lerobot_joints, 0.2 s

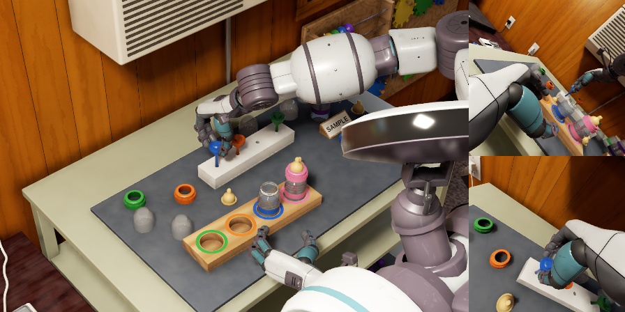R joints 126 48 -107 102 55 -57 67, 824 -199 118, 0 0 -100, 100 2 0, 31, tips 21 30 153, 30 81 155, 6 82 155. L joints 50 23 -78 130 -52 -85 151, 513 -131 91, 70 -68 -23, -69 -72 0, 69, tips 21 -13 153, 30 -102 155, 6 -102 155. Torso joints 388. Base. Camera -217 691 1269, 56 -51 -66, -67 -74 1
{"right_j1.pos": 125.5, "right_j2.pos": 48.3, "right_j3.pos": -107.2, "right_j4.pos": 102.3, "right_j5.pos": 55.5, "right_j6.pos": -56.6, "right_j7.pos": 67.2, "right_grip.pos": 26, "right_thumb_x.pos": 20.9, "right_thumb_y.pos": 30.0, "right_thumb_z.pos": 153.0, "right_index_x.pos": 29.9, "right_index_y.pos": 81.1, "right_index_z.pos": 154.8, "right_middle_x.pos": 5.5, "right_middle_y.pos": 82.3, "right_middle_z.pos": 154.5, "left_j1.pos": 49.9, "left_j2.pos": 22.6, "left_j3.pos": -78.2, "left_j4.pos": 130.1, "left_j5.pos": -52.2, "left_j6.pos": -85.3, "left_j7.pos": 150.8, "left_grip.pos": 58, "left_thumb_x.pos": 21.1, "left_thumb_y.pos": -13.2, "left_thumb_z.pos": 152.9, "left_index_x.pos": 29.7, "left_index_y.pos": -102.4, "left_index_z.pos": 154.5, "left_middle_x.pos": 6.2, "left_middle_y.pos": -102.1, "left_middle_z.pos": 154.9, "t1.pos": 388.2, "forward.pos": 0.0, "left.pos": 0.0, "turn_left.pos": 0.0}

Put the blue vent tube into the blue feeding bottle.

{"right_j1.pos": 128.9, "right_j2.pos": 49.5, "right_j3.pos": -106.2, "right_j4.pos": 104.6, "right_j5.pos": 58.8, "right_j6.pos": -59.4, "right_j7.pos": 65.7, "right_grip.pos": 14, "right_thumb_x.pos": 21.3, "right_thumb_y.pos": 35.2, "right_thumb_z.pos": 152.3, "right_index_x.pos": 29.9, "right_index_y.pos": 76.1, "right_index_z.pos": 153.8, "right_middle_x.pos": 5.6, "right_middle_y.pos": 81.1, "right_middle_z.pos": 153.8, "left_j1.pos": 50.0, "left_j2.pos": 22.5, "left_j3.pos": -78.2, "left_j4.pos": 130.4, "left_j5.pos": -52.1, "left_j6.pos": -85.5, "left_j7.pos": 150.4, "left_grip.pos": 58, "left_thumb_x.pos": 21.2, "left_thumb_y.pos": -13.2, "left_thumb_z.pos": 152.8, "left_index_x.pos": 29.7, "left_index_y.pos": -102.1, "left_index_z.pos": 154.9, "left_middle_x.pos": 6.3, "left_middle_y.pos": -102.5, "left_middle_z.pos": 155.0, "t1.pos": 385.8, "forward.pos": 0.0, "left.pos": 0.1, "turn_left.pos": 0.0}
